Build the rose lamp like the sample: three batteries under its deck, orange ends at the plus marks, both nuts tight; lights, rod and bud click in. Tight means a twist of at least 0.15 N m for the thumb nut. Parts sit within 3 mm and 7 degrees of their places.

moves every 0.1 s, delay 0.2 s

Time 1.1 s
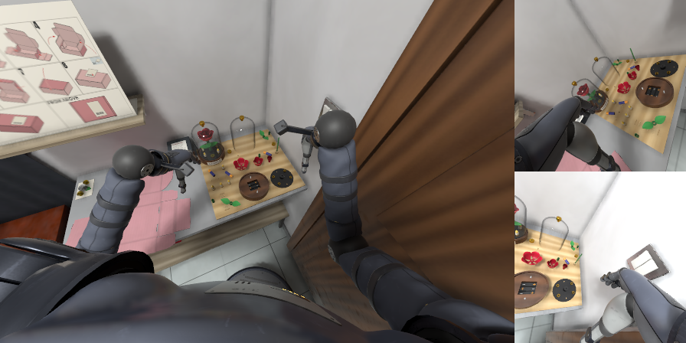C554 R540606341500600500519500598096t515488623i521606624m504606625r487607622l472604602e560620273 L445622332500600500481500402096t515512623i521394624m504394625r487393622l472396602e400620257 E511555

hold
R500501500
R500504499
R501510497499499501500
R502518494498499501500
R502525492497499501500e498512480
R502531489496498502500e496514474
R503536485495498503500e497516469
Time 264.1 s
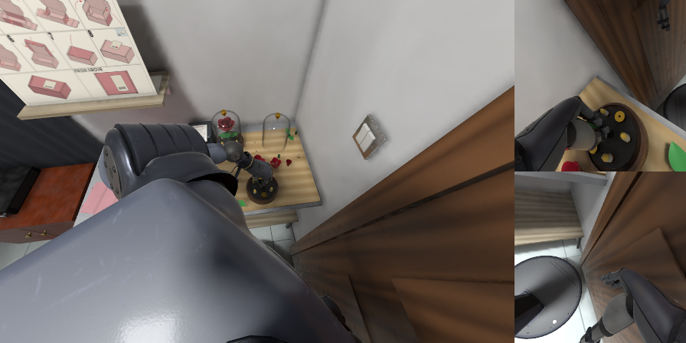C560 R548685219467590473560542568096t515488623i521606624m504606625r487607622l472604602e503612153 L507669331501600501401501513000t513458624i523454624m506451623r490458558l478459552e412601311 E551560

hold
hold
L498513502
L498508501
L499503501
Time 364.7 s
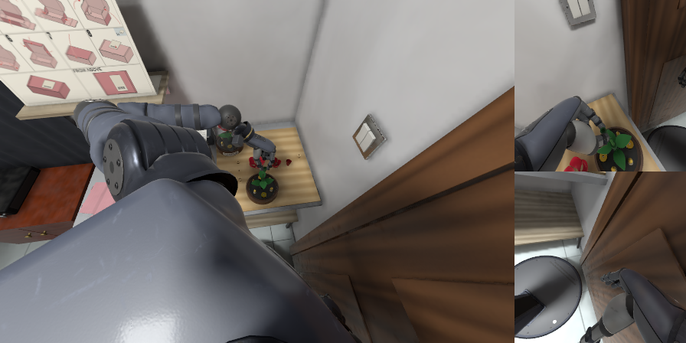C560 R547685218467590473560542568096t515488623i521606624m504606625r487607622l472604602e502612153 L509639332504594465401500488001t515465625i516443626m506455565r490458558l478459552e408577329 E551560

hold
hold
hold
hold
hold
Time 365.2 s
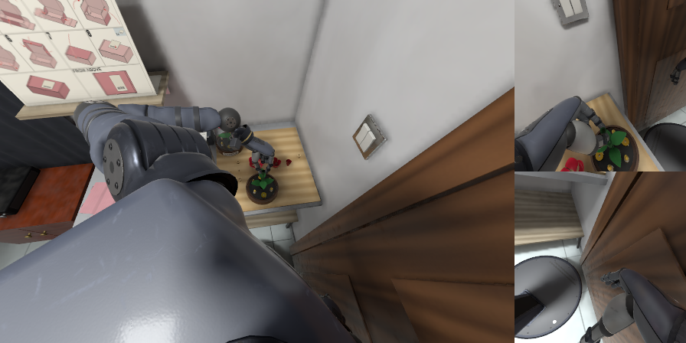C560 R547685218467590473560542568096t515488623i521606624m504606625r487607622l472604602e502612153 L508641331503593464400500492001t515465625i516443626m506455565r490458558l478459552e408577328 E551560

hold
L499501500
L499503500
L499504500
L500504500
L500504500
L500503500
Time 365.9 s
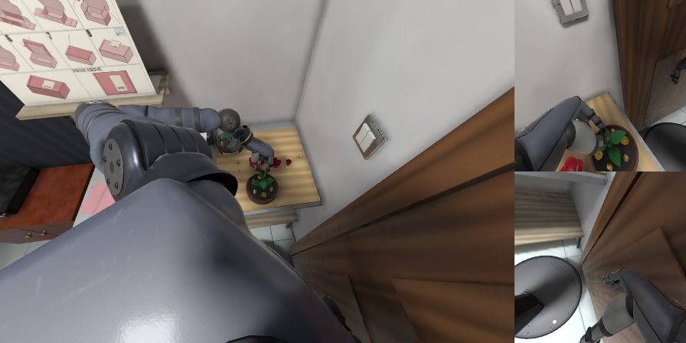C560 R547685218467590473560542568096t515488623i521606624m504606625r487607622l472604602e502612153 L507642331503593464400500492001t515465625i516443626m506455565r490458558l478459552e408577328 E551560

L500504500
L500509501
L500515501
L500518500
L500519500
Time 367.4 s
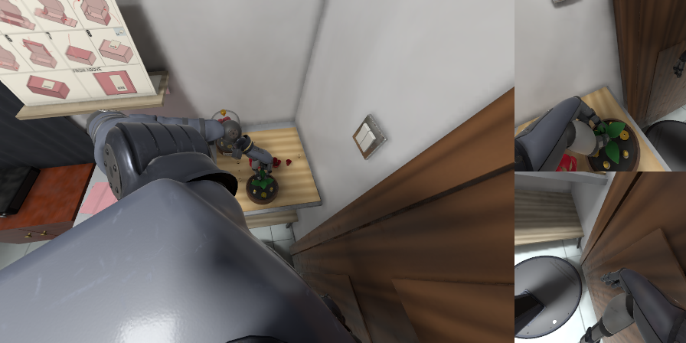C560 R547685218467590473560542568096t515488623i521606624m504606625r487607622l472604602e502612153 L508653331503593464400500492002t514466624i516442626m506455565r490458558l478459552e410583328 E551560

Lt500504500i499496500
Lt500503500i499495500m500500501r500500501l500500501
Lt500501500i499497500m500502504r500502503l501502503
hold
Lm500500503r500502503l500501502
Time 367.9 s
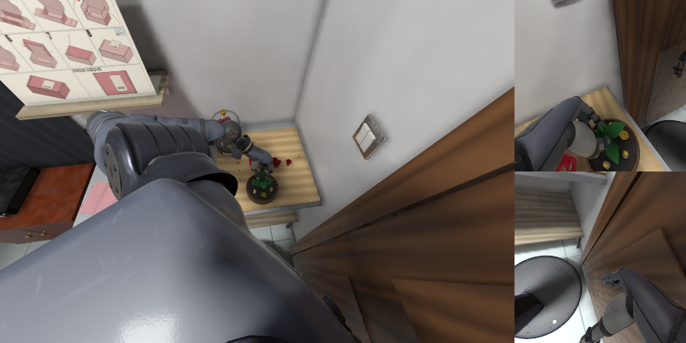C560 R547685218467590473560542568096t515488623i521606624m504606625r487607622l472604602e502612153 L508653331503593464400500492009t515470625i515437626m506456565r490459558l478459553e410583328 E551560

Lm500500502r500500502l500500502
Li500501500m500500502r500500502l500500502
Lm500500502r500500502
Lm500500502r500500502l500500502
L500495500m500500502
L500489500m500500502r500500502l500500502
L500481499m500500502e497486505
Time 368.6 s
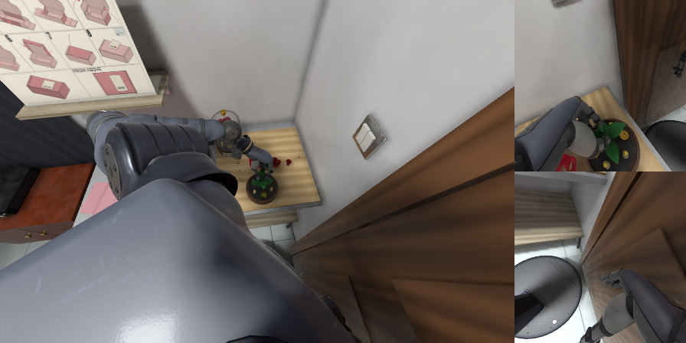C560 R547685218467590473560542568096t515488623i521606624m504606625r487607622l472604602e502612153 L508653331503593464400500492008t515470624i515437626m507457571r491461564l479461557e410583328 E551560

L500477499r499499501e496485504
L500480500m500499502e496489502
L500485500e497493500
L500492500
L500498500
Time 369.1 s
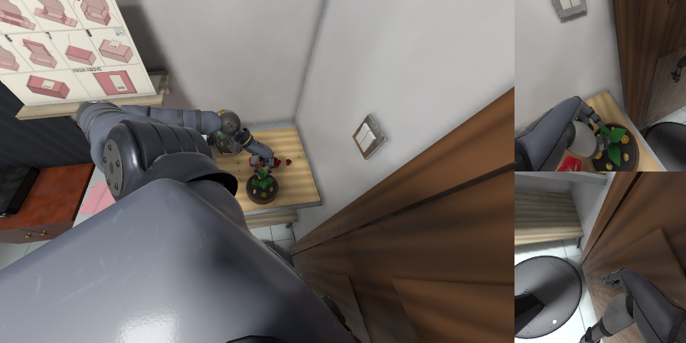C560 R547685218467590473560542568096t515488623i521606624m504606625r487607622l472604602e502612153 L507644331503593464400500492008t515470624i515437626m507457573r490460566l478461559e408577329 E551560

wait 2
Lt500501500i500498500
Lt500510502i500487502m499499511
Lt500525502i503472502m498488532
Lt500536499i506467500m497457547
Lt500533497i506471497m498443538
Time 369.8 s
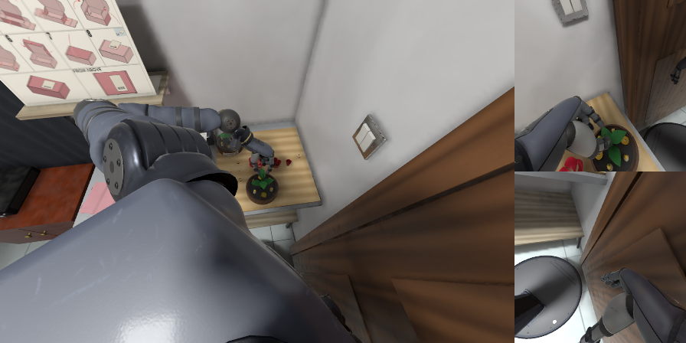C560 R547685218467590473560542568096t515488623i521606624m504606625r487607622l472604602e502612153 L507642331503593464400500492012t515472625i515434626m506457577r490460566l478461559e408576329 E551560

Li506483496m502455518
Lm503473502
hold
hold
hold
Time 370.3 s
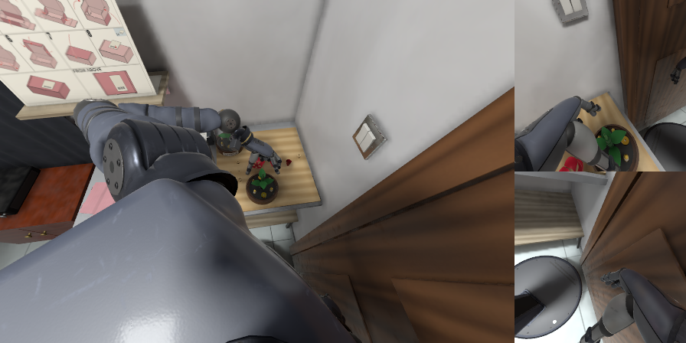C560 R547685218467590473560542568096t515488623i521606624m504606625r487607622l472604602e502612153 L507642331503593464400500492096t515511623i523398625m506399626r490460566l478461559e408576329 E551560

hold
L498501507503496500500
L496503515505491500500
L494511525508484501500
L493521534511479503500
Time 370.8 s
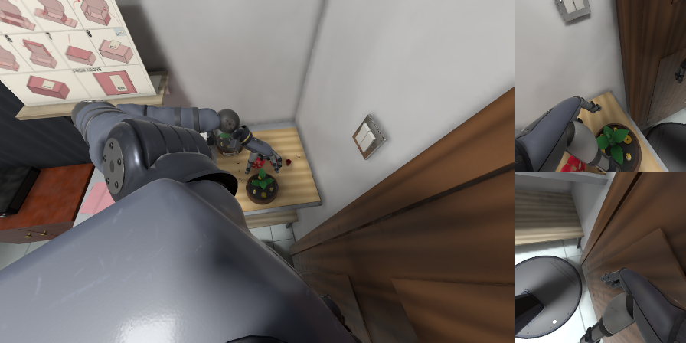C560 R547685218467590473560542568096t515488623i521606624m504606625r487607622l472604602e502612153 L507642333504594467401500487096t515512623i523398625m507394625r490460566l478461559e407576328 E551560

L491530542513474505500
L491534546513472506500t500494501i500502500m500505500e505544472
L492534542512473506500e513554468
L494532534511476507500t500495501m500506500e519552470
L497526522508482506500t500492502m500503501e519539478
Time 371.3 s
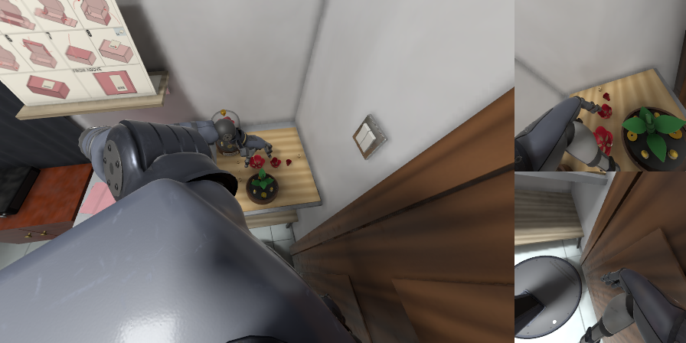C560 R547685218467590473560542568096t515488623i521606624m504606625r487607622l472604602e502612152 L503656354506599489415500447096t515509624i523401626m507396625r490460566l478461559e406587318 E551560

L500518512505489504500t500500501i501495498m500502500e515526485
L500510505503495502500i501494498
hold
hold
hold
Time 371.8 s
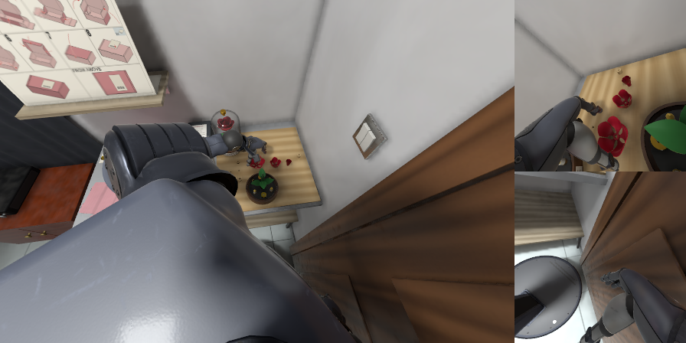C560 R547685218467590473560542568096t515488623i521606624m504606625r487607622l472604602e502612152 L501667363500600500430500428089t515506625i523403627m506401625r490460566l478461559e414605308 E551560

hold
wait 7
L500505500
L500510500
L501514500499500500500
L501514500
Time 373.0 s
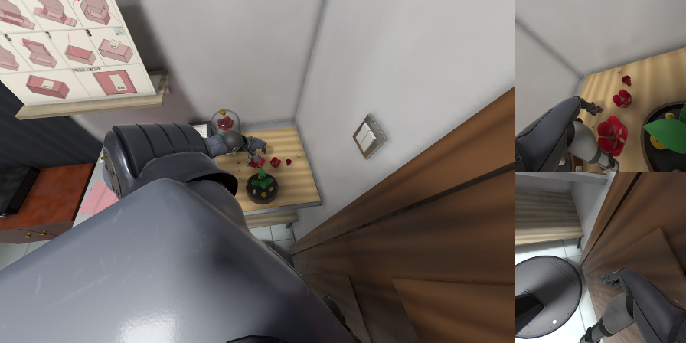C560 R547685218467590473560542568096t515488623i521606624m504606625r487607622l472604602e502612153 L501667363500600501430501428090t515506625i523403627m506401625r490460566l478461559e414606308 E551560

L500512500
L499510499
L500507499
L500504500
hold
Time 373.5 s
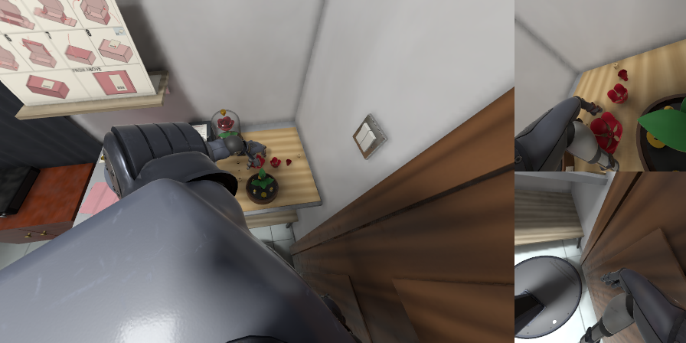C560 R547685218467590473560542568096t515488623i521606624m504606625r487607622l472604602e502612152 L501674363500600500430500428090t515506625i524402627m506401625r490460566l478461559e416608307 E551560

hold
L500500500t500497500i500497499m500505500
Li500498499
Lt500497499m500505500
Lt500497499m500505500
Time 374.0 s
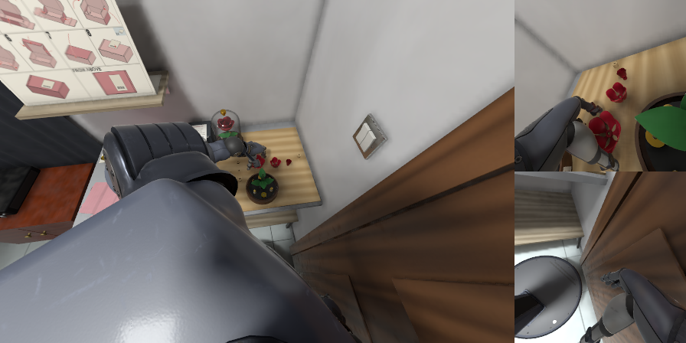C560 R547685218467590473560542568096t515488623i521606624m504606625r487607622l472604602e502612153 L501675363500600500430500428087t515505625i523403627m506403625r490460566l478461559e417608307 E551560

Lt500496500m500505500
Lt500494500m500505500
Lt500494500i500491497m500505500
Lt500498500m500501500
Lt500497501i500494499m500502500
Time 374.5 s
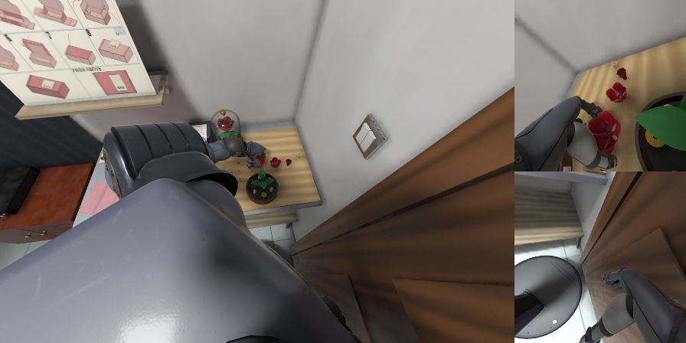C560 R547685218467590473560542568096t515488623i521606624m504606625r487607622l472604602e502612153 L501675363500600500430500428077t515499624i523405627m506410625r490460566l478461559e417608307 E551560

Lt500496501m500503500r500500497l501500497
Lt500495501i501500500m500504500
Lt500495500r500500497
Lr500499497l500499498
hold
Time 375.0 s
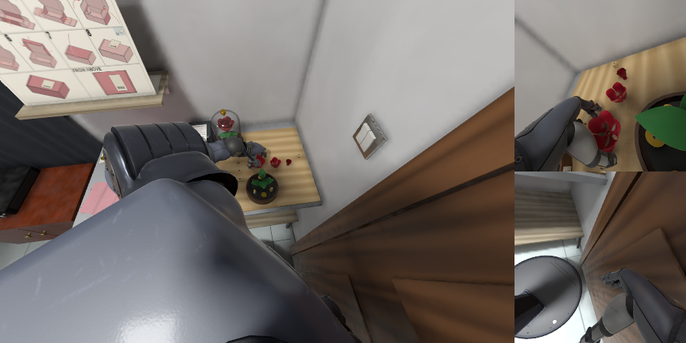C560 R547685218467590473560542568096t515488623i521606624m504606625r487607622l472604602e502612153 L501675363500600500430500428079t515498625i524399626m506410625r490460563l479461557e417608307 E551560

Ll500499498
Lr500499499
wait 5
R500498500 L501498500
R500492500e500492501 L501492500e501493499
R500484500e500483501 L500484500e501484499
R500478500e500478500 L500477500e500478500
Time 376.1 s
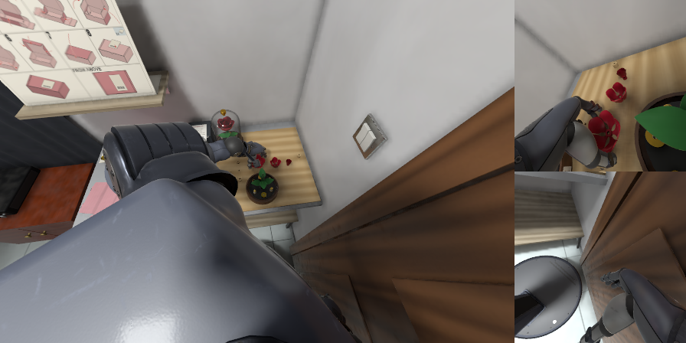C560 R547684218467590473560542568096t515488623i521606624m504606625r487607622l472604602e502612153 L501675363500600500430500428078t515497624i524400626m506410625r490458560l478459554e417608307 E551560

R500474500e499478499 L500474500e499477501
R500475500e499479499 L500475500e499478501
R500480500e500480500 L500480500e500480500
R500481500e500480500 L500481500e500480500
R500480500e500480500 L500481500e500480500
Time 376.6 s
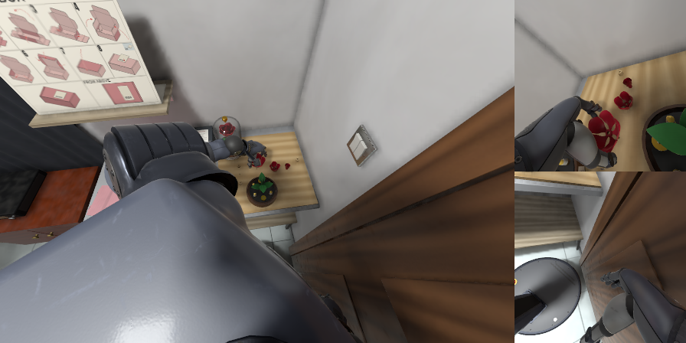C560 R547683218467590473560542568096t515488623i521606624m504606625r487607622l472604602e502612152 L501673364500600500430500428078t515497624i524400626m506410625r490458560l478459554e416608307 E551560

R500482500e500480500 L500483499e501481500
R500489499e501483501 L500489499e502484499
hold
Lt499496500
hold
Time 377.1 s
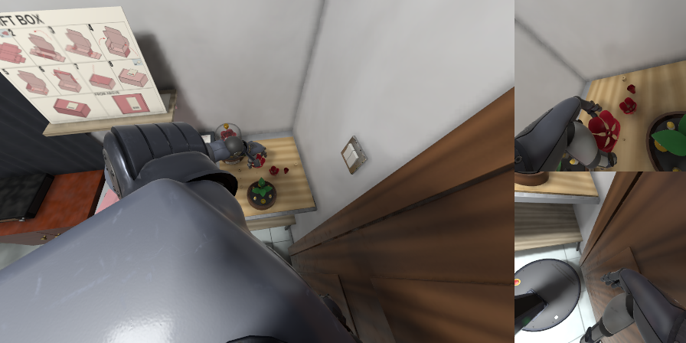C560 R547684218467590473560542568096t515488623i521606624m504606625r487607622l472604602e502612153 L501675363500600500430500428078t515497624i524400626m506410625r490458560l478459554e417608307 E551560

hold
R500499500
L500496498
L501490494
L502484486501500501500
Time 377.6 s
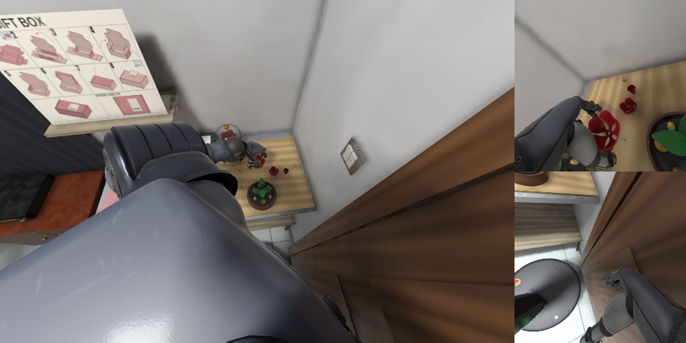C560 R547685218467590473560542568096t515488623i521606624m504606625r487607622l472604602e502612153 L501675363500600500430500428078t515497624i524400626m506410625r490458560l478459554e417609307 E551560

L504479474
L507475463
L508472453
L509472450
L509477453
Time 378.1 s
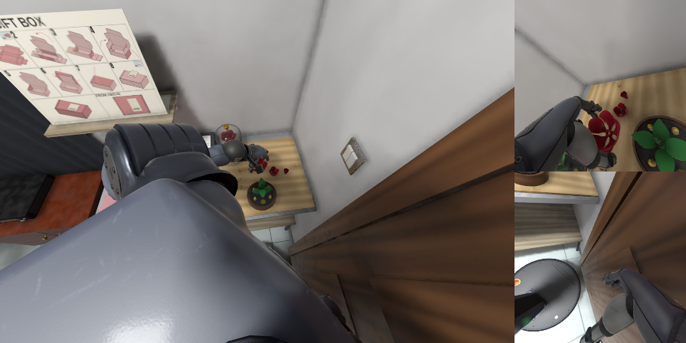C560 R547685218467590473560542568096t515488623i521606624m504606625r487607622l472604602e502612153 L503665350499600501430500428078t515497624i524400626m506410625r490458560l478459554e414608300 E551560

L507485462
L504497476
L502505488499501500500
L501505495
hold
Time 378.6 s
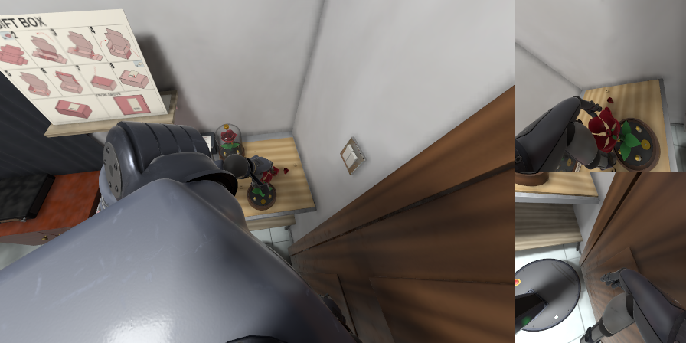C560 R547685218467590473560542568096t515488623i521606624m504606625r487607622l472604602e502612153 L507657331499600501430500428078t515497624i524400626m506410625r490458560l478459554e413611287 E551560

hold
hold
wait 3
L500501501
L500502501500500499500
L501503501
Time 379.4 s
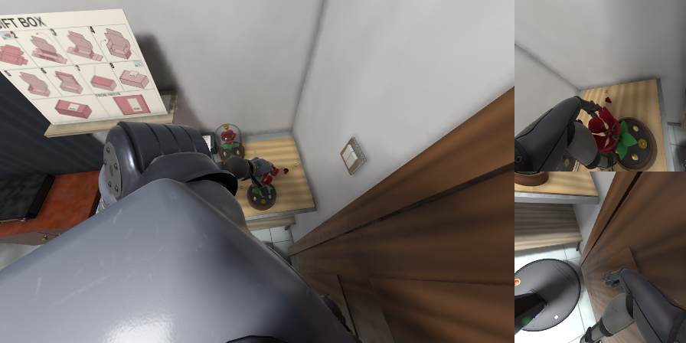C560 R547685218467590473560542568096t515488623i521606624m504606625r487607622l472604602e502612153 L507658330499600500430500429078t515497624i524400626m506410625r490458560l478459554e413611286 E551560

L500504500
L500504500
L500504500
L500503500
L500504500
